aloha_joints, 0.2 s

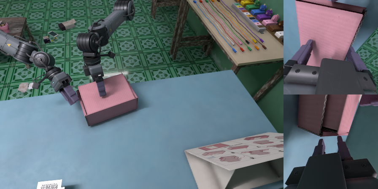R joints 40 48 -89 100 16 -31 -39, 538 -143 79, 77 33 -55, 40 41 82, 36. L joints 22 -2 -42 85 0 -88 -45, 526 -21 103, 34 1 -94, -94 -5 -34, 93. Torso joints 495. Base. Camera 1069 -79 748, -54 27 -79, 38 92 6
[0.385, -0.028, -0.727, 1.479, -0.008, -1.534, -0.787, 0.99, 0.695, 0.831, -1.557, 1.739, 0.272, -0.544, -0.689, 0.38, 0.495, 0.000, 0.000, 0.000]

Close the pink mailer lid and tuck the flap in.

[0.405, -0.080, -0.662, 1.411, -0.034, -1.564, -0.825, 1.00, 0.700, 0.845, -1.552, 1.755, 0.261, -0.547, -0.685, 0.38, 0.495, 0.000, 0.000, 0.000]
